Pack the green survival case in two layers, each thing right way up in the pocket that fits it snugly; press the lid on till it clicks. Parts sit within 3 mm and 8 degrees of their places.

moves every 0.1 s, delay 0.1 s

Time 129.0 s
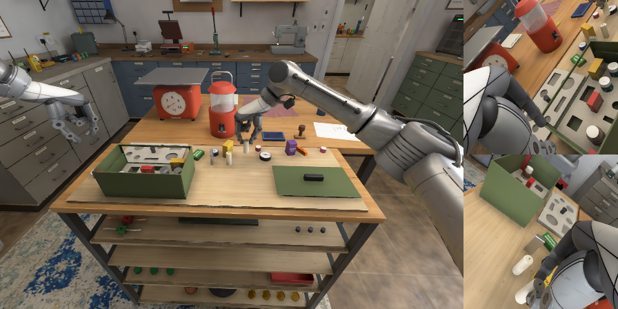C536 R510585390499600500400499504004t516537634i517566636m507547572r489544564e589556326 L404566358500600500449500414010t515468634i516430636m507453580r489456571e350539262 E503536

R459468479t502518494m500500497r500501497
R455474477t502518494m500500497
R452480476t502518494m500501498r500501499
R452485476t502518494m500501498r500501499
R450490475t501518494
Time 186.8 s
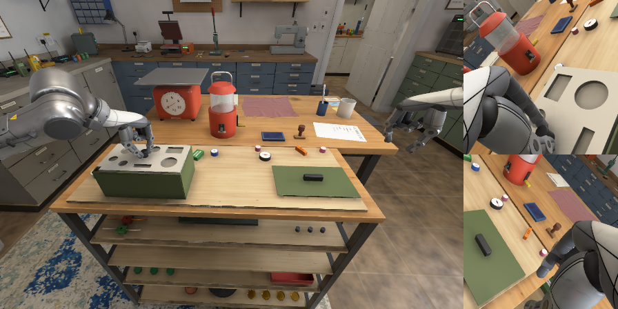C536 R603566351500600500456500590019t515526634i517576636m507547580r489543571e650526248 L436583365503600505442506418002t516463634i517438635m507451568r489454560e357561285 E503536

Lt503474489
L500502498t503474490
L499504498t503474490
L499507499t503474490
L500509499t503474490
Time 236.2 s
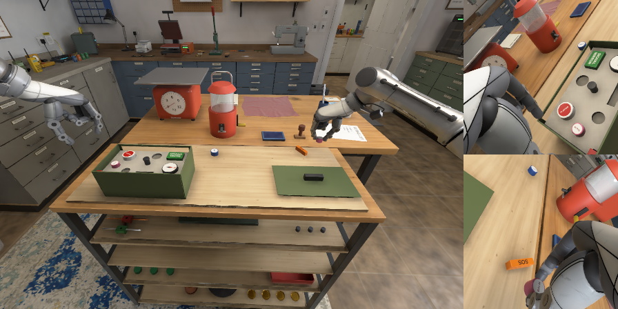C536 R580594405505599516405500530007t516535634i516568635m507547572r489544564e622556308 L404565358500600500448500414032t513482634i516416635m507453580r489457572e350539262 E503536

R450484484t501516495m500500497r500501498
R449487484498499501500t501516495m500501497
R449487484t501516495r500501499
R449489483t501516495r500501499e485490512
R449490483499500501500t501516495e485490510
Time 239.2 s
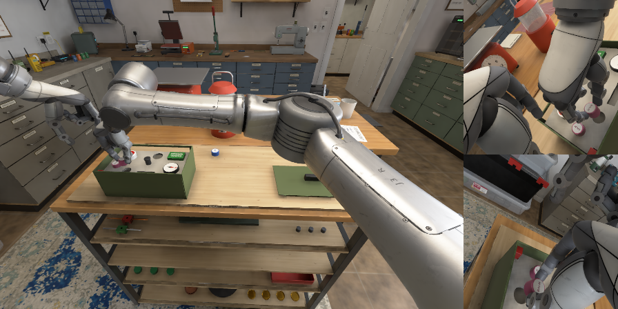C536 R423586357501600503405500530007t516535634i516568635m507548567r489546560e533546327 L405566359500600500448500414032t513482634i516416635m507453580r489457572e351539262 E503536

R502504499t501516495
Rt501516495i503484495
Rt501516495
Rt501516495
Rt500516495
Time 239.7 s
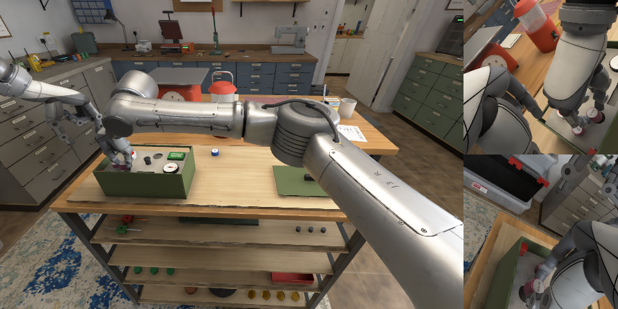C536 R423588357501600503405500530007t516535634i517568635m507548567r489546560e533547327 L405566359500600500448500414032t513482634i516416635m507453580r489457572e351539262 E503536

R502500499t501516495
R503500499t501516495
Rt501516495
Rt501516495
Rt501516495
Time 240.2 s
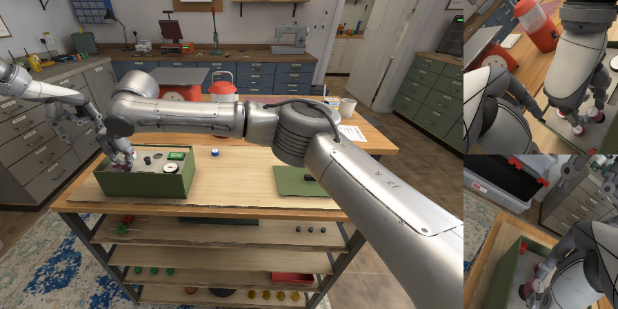C536 R424588357501600503405500530007t516535634i517568635m507548567r489546560e533547327 L405566359500600500448500414032t513482634i516416635m507453580r489457572e351539262 E503536

Rt501516495
R501501498501500501500t501516495e498497500
R502502497502500502500t501516495e502499501
R503503496502500502500t501516495e505499501
R502504497t501516495
R501503499500500501500t501516495
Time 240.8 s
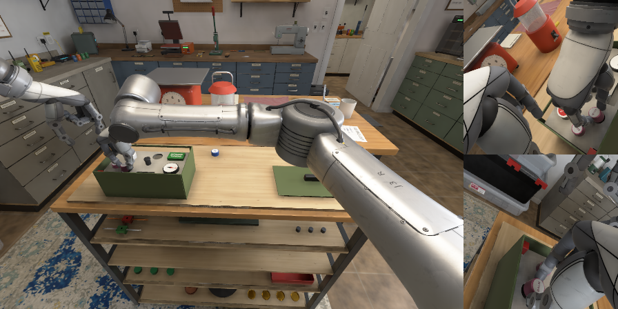C536 R424589356499600506405497530007t516535634i517568635m507548567r489546560e535547327 L405566359500600500448500414032t513482634i516416635m507453580r489457572e351539262 E503536

R501503499t501516495
R502502499t501516495
R502501499501500500500t501516495
R501501499503500499500t501516495
R500501497506500498500t501516495
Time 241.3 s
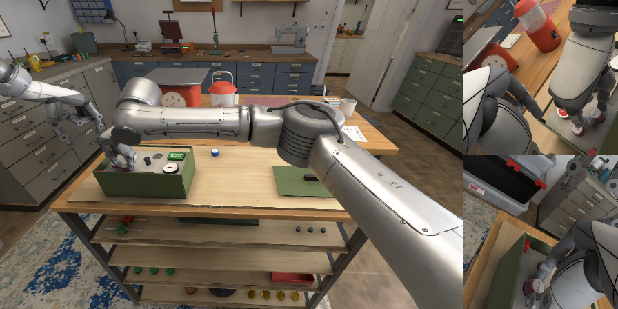C536 R424590357499600507405497530007t516535634i517568635m507548567r489546560e536548327 L405566359500600500448500414032t513482634i516416635m507453580r489457572e351539262 E503536

R500502496508500498500t501516495
R500502495509500498500t501516495
R500502496507500498500t501516495
Rt501516495
Rt501516495
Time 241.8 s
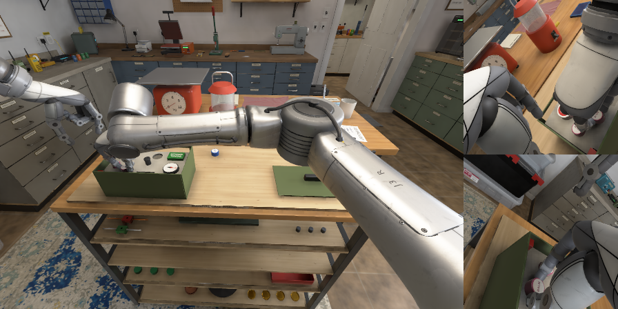C536 R423590356502598519404496529007t516535634i517568635m507548567r489546560e535547327 L405566359500600500448500414032t513482634i516416635m507453580r489457572e351539262 E503536

Rt502516495
Rt502516495
Rt501508498i501492498
Rt500499500i500499500
Ri500501500
hold
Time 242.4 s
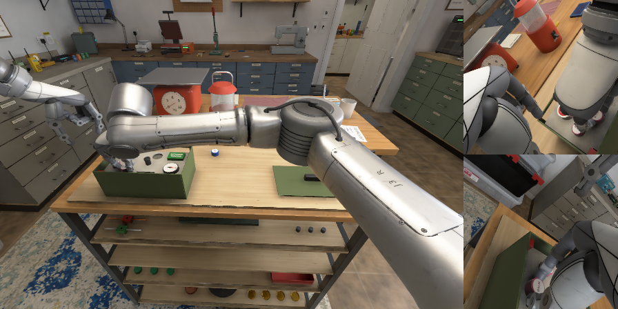C536 R423590356502598519404497529008t516534634i517569636m507548567r489546560e535547327 L405566359500600500448500414032t513482634i516416635m507453580r489457572e351539262 E503536

Rt500499500i500501500
hold
Rt499496500i500503500
Rt499496500
Rt499496500
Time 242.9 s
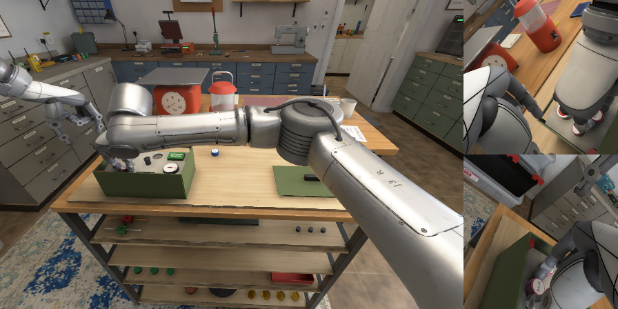C536 R423590356502598518404497529012t515532634i517572636m507548567r489546560e535547327 L405566359500600500448500414032t513482634i516416635m507453580r489457572e351539262 E503536

Rt499497500i500499500
R502495499t499494500i500501500m500499503r500499502
R503485500t499492500i500503500m500499506r500499506
R510477506499501500500t499495500m500499506r500497507
R522474516498503500500t500499500i499503500m500500507r500498507
